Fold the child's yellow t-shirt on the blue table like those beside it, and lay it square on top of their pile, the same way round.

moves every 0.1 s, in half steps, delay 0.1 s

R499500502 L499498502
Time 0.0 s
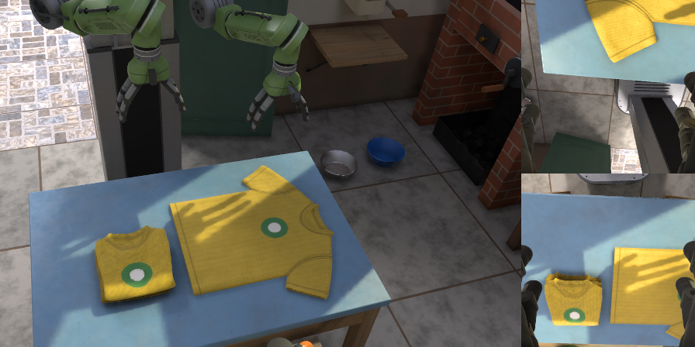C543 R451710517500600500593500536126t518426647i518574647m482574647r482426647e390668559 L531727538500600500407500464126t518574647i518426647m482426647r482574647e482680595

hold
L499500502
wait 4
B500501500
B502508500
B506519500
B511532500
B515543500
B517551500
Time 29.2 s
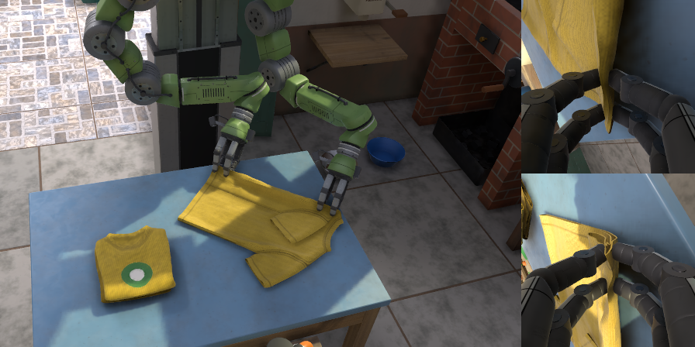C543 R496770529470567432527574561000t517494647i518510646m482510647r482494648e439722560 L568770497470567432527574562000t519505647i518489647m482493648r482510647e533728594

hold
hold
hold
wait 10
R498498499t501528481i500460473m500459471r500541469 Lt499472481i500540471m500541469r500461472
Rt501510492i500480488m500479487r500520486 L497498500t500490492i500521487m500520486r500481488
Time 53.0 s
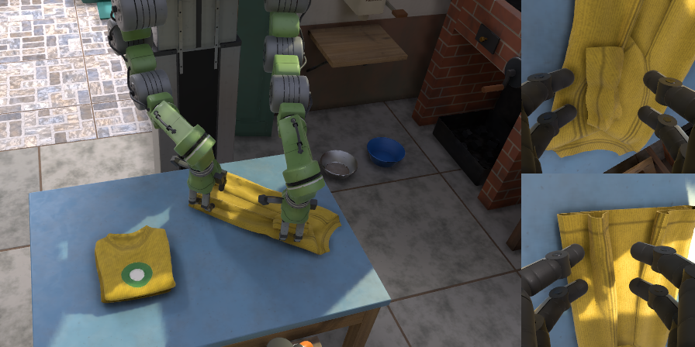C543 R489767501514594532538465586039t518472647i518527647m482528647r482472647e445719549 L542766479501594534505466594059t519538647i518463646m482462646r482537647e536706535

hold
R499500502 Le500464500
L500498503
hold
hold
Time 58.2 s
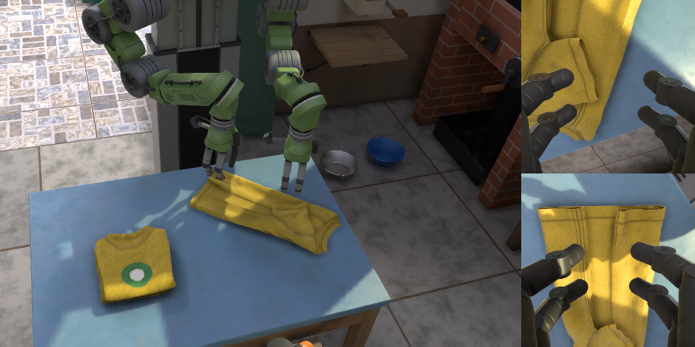C543 R495754514500600500541500591039t518472647i518527647m482528647r482472647e439716560 L543754507500600500515500599060t519538647i518462646m482462646r482537647e534714580

R499500502
hold
hold
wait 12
R501498506 L501498506 B501499500
R503498507 L503498507 B502498500
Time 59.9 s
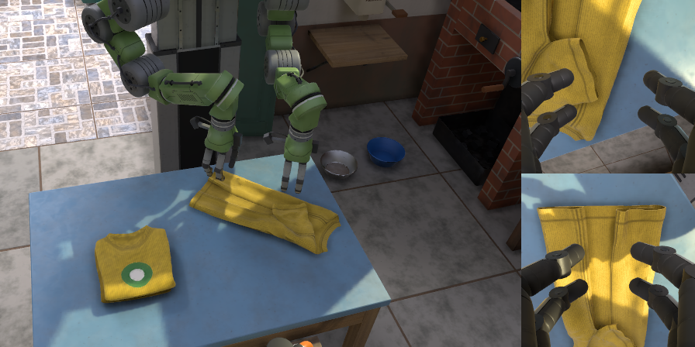C543 R495754514500600500541500591039t518472647i518527647m482528647r482472647e439716560 L543754507499600500515500599060t519538647i518462646m482462646r482537647e534714580

R503500510 L503500510 B503496500
R505500511 L505500511 B504495500
R507500515 L507498515 B505494500
R509500519 L509498519 B507493500
R509500521 L509500521 B508491500
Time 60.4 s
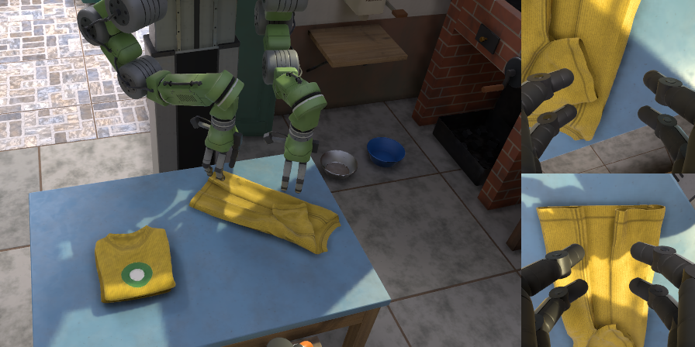C543 R495754514500600500541500591039t518472647i518527647m482528647r482472647e438716558 L543754508499600500515500599060t519538647i518462646m482462646r482537647e533714580

R511498523 L511500523 B508490500
R511500523 L512500524 B508489500
R512500528 L513498527 B509489500
R513498529 L513498529 B511488500
R513498529 L513500529 B511488500
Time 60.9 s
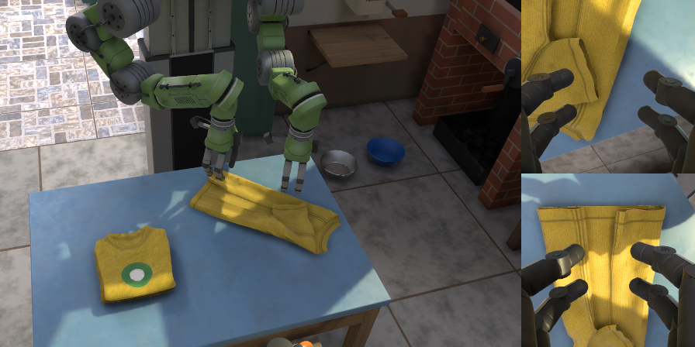C543 R495754514500600500541500591039t518472647i518527647m482528647r482472647e434717553 L543754508499600500515500599060t519538647i518462646m482462646r482537647e529715579

R516500529 L516500529 B511488500
R515500531 L515500531 B511487500
R515498531 L515498531 B511487500
R515500531 L513500529 B511487500
R515500531 L515500531 B511488500
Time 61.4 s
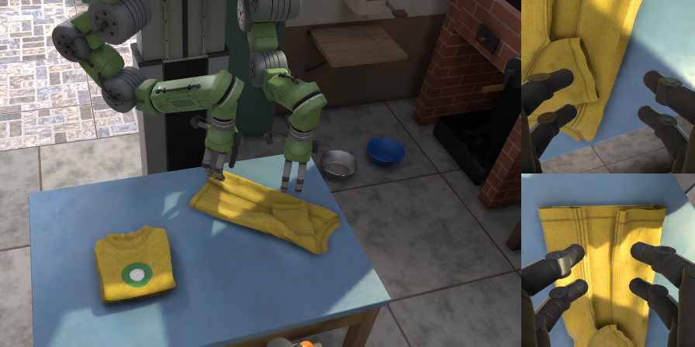C543 R495754514500600500541500591039t518472647i518527647m482528647r482472647e430717545 L543754507499600500515500599060t519538647i518462646m482462646r482537647e524715578

R513500529 L515500531 B511488500
R513500527 L514498528 B510488500
R513498527 L513500527 B509488500
R511498525 L511500525 B509489501
R510498524 L508498523 B508491500
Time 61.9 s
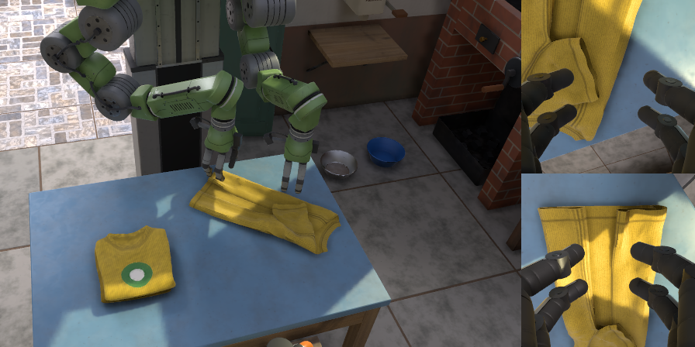C543 R495754514500600500541500591039t518472647i518527647m482528647r482472647e427718537 L543754507499600500515500599060t519538647i518462646m482462646r482537647e518715576

R510500520 L509500521 B508492500
R510500517 L510500517 B507493500
R508500516 L508500516 B506494500
R506500512 L506500512 B504495500
R503500510 L503500510 B503496500
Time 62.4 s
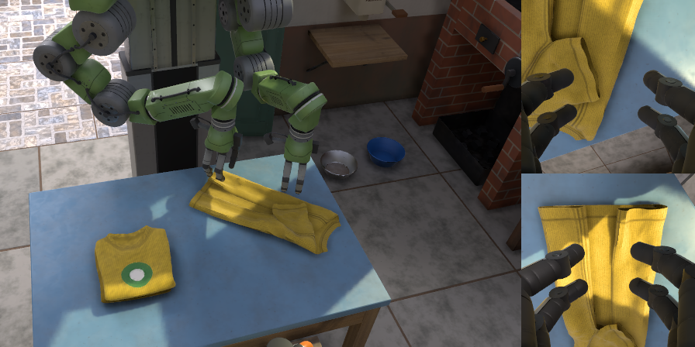C543 R495754513500600500541500591039t518472647i518527647m482528647r482472647e425719531 L543754507499600500515500599060t519538647i518462646m482462646r482537647e514715574

R500498507 L501498508 B502497500
R499498504
R500500503
hold
hold
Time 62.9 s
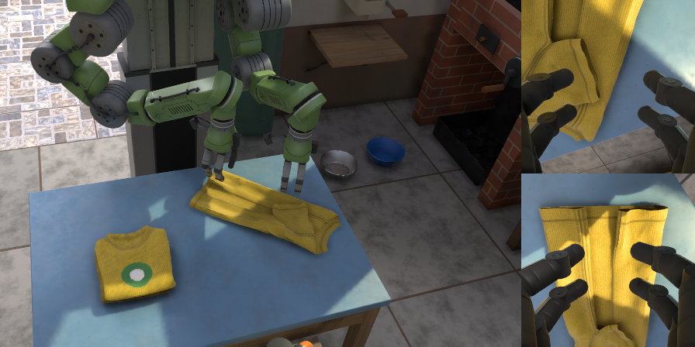C543 R495754513500600500541500591039t518472647i518527647m482528647r482472647e425719530 L543754507500600500515500599060t519538647i518462646m482462646r482537647e513715573

hold
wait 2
R499492502e500492500 L499492502e500492500
R499478502e500478500 L499476502e500478500
R500460500e500462500 L500460500e500462500
R500448500e500450500 L500450500e500450500
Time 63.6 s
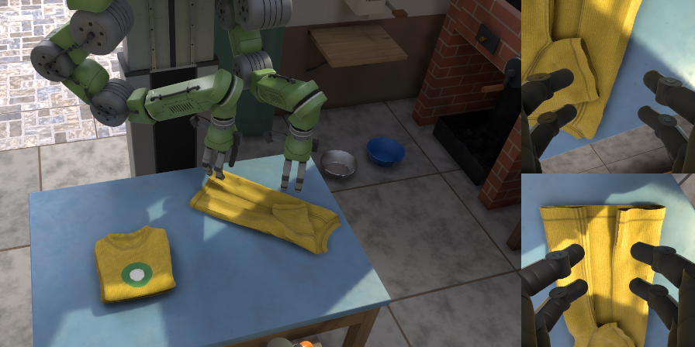C543 R495752513500600500541500591039t518472647i518527647m482528647r482472647e425717530 L543751507499600500515500599060t519538647i518462646m482462646r482537647e513713573

R499440502e500444500 L499442502e500444500
R499446502e500448500 L499446502e500448500
R499452502e500452500 L498450499e500452500
R500454500e500454500 L498454499e500454500
R500456500e500456500 L499456502e500458500
